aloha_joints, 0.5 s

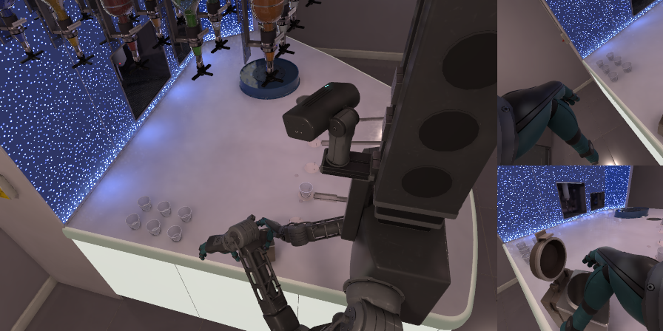R joints -22 14 -19 107 -43 -50 120, 441 -224 149, 59 28 -76, 46 -89 3, 96, tips 16 -20 118, 21 115 119, 4 115 120, -12 116 116. L joints 23 2 -39 111 -7 -99 37, 503 8 370, 0 0 -100, -100 0 0, 96, tips 15 12 123, 21 -106 124, 4 -106 125, -13 -107 122. Torso joints 695. Base. Camera 150 554 1453, 25 -65 -72, -96 -28 -8
[0.404, 0.027, -0.677, 1.930, -0.130, -1.723, 0.646, 1.00, 0.015, 0.012, 0.123, 0.021, -0.106, 0.124, 0.004, -0.106, 0.125, -0.013, -0.107, 0.122, -0.378, 0.249, -0.334, 1.870, -0.754, -0.868, 2.097, 1.00, 0.016, -0.020, 0.118, 0.021, 0.115, 0.119, 0.004, 0.115, 0.120, -0.012, 0.116, 0.116, 0.695, 0.000, 0.000, 0.000]

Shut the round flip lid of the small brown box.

[0.405, 0.027, -0.676, 1.930, -0.130, -1.724, 0.646, 1.00, 0.015, 0.012, 0.123, 0.021, -0.106, 0.124, 0.004, -0.106, 0.125, -0.013, -0.107, 0.122, -0.196, 0.360, -0.383, 2.111, -0.351, -1.239, 1.610, 1.00, 0.015, -0.021, 0.118, 0.021, 0.115, 0.119, 0.004, 0.116, 0.120, -0.013, 0.116, 0.116, 0.695, 0.000, 0.000, 0.000]
